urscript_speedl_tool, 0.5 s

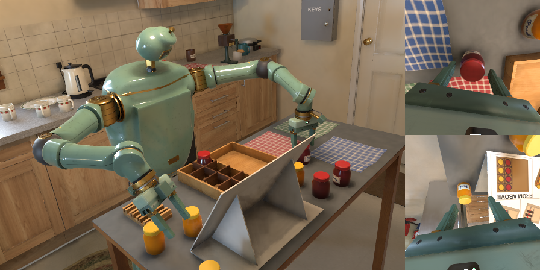R -114 560 719, 52 82 -26, 45 0 89, 70. L 353 638 1264, 1 100 -1, -92 0 -40, 75. Base. Camera 716, -4 40 91, 100 9 0

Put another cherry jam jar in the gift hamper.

speedl(in_tool([0.000, 0.000, 0.000, 0.00, 0.00, 0.00]), a=5) # right
rq_move(92) # right
speedl(in_tool([0.000, 0.001, 0.000, 0.00, 0.00, 0.00]), a=5) # left
rq_move(159) # left
set_base([0.000, 0.000, 0.000])
